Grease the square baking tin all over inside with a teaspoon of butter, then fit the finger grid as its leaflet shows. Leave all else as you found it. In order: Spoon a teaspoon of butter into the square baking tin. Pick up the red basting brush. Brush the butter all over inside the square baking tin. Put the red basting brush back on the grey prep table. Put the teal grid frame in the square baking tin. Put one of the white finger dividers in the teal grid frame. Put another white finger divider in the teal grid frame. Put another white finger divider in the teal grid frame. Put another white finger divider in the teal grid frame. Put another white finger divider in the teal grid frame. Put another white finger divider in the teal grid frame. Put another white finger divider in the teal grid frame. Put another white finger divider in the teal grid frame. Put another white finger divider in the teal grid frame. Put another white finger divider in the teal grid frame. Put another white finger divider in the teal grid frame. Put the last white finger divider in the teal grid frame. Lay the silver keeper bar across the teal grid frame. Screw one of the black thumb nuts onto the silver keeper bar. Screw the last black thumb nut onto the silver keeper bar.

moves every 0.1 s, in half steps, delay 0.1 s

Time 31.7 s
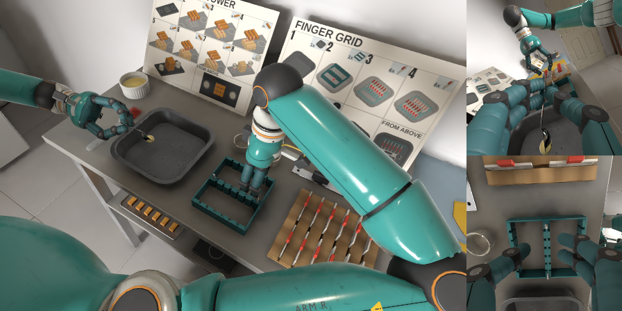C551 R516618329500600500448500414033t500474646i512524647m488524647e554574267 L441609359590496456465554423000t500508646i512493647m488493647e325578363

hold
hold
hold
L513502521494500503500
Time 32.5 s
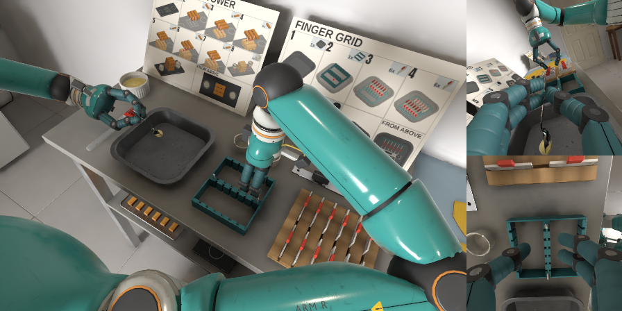C551 R517618329500600500448500414033t500474646i512524647m488524647e554573267 L447611370590497456462544419000t500508646i512493647m488493647e333577367

L523528537487500507500
L506528511
L493526490
L484518476500498500500
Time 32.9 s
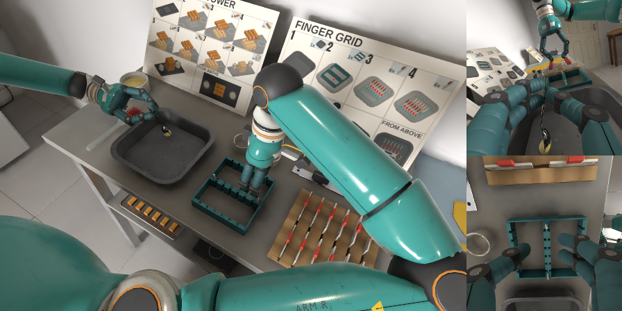C551 R517618329500600500448500414033t500474646i512524647m488524647e554573267 L451617376590498456459536416000t500508646i512493647m488493647e342580371

L483510472
L483502469
L483496469
L484480473504500499500
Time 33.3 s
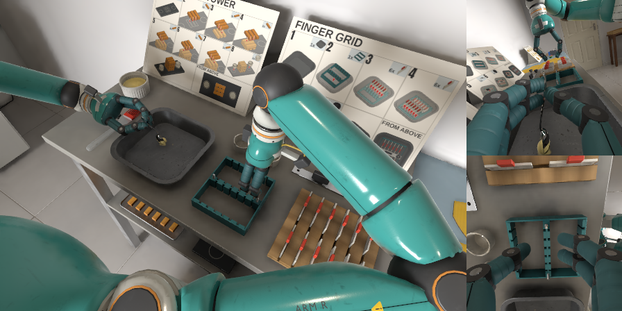C551 R516618329500600500448500414033t500474646i512524647m488524647e554573267 L447619370590498457460536415000t500508645i512493647m488493647e337581370

L484466476507500496500
L482464470516502490500
L477470463523502486500
L482478467521500487500
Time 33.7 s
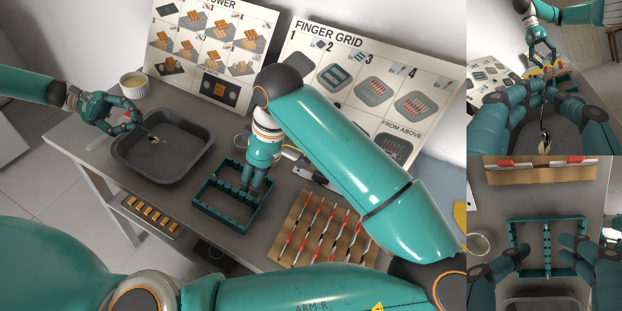C551 R517618329500600500448500414033t500474646i512524647m488524647e554573266 L444612363590497456462545419000t500508645i512493647m488493647e330578366

L486484477514500492500e482492487
L493492487507502496500
hold
hold
